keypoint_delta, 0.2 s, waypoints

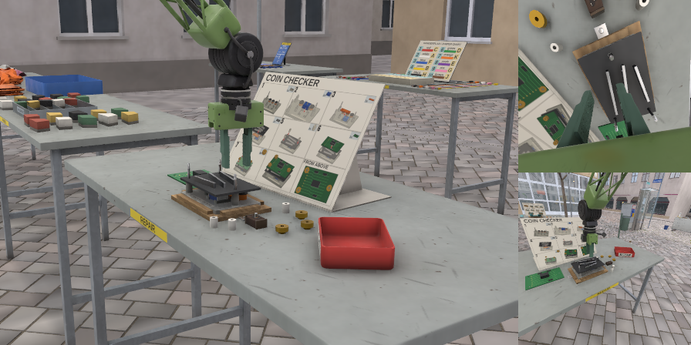R -49 304 1292, 0 100 0, -91 0 -42, 38. Base. Camera 1245, 0 24 97, 100 0 0

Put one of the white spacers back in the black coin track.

R548509481492500498508500501 B500500500
